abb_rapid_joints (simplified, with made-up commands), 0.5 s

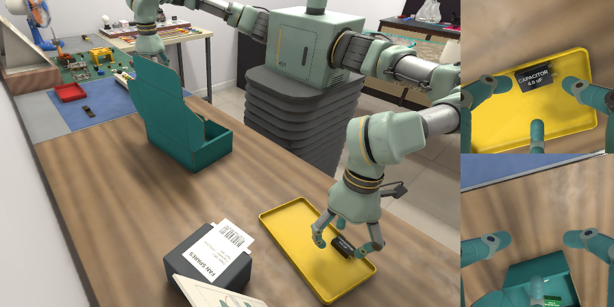R joints 118 43 -112 94 -103 105 56, 514 -259 152, 0 0 -100, -74 67 0, 65, tips 0 -40 143, 35 20 143, -35 21 143. L joints 106 67 -110 87 -118 102 79, 483 498 46, 1 4 -100, -5 100 4, 64, tips 0 40 146, 35 -20 146, -34 -20 147. Torso joints 244. Base. Camera 874 622 512, -50 -63 -60, -79 62 1
T_ROB_R: MoveAbsJ [118.2,42.8,-111.8,94.2,-102.9,104.8,56.1], v10, fine, tool0;
T_ROB_R: g_MoveTo 65.2;
T_ROB_R: Set_thumb [0.0,-40.4,142.6];
T_ROB_R: Set_index [35.0,20.0,142.7];
T_ROB_R: Set_middle [-35.5,20.6,142.6];
T_ROB_L: MoveAbsJ [106.2,67.4,-110.4,86.5,-118.0,102.4,78.7], v10, fine, tool0;
T_ROB_L: g_MoveTo 63.5;
T_ROB_L: Set_thumb [0.0,39.7,146.4];
T_ROB_L: Set_index [34.7,-19.8,146.4];
T_ROB_L: Set_middle [-34.3,-19.8,146.8];
Set_torso [243.6];
Set_base [0.0,0.0,0.0];

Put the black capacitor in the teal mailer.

T_ROB_R: g_MoveTo 65.0;
T_ROB_R: Set_thumb [0.0,-39.9,142.2];
T_ROB_R: Set_index [35.4,19.8,142.7];
T_ROB_R: Set_middle [-35.2,20.6,142.9];
T_ROB_L: MoveAbsJ [104.4,66.9,-108.2,85.1,-119.3,104.1,96.3], v20, fine, tool0;
T_ROB_L: g_MoveTo 64.1;
T_ROB_L: Set_thumb [0.0,39.8,146.4];
T_ROB_L: Set_index [35.6,-20.1,146.3];
T_ROB_L: Set_middle [-34.4,-19.9,146.7];
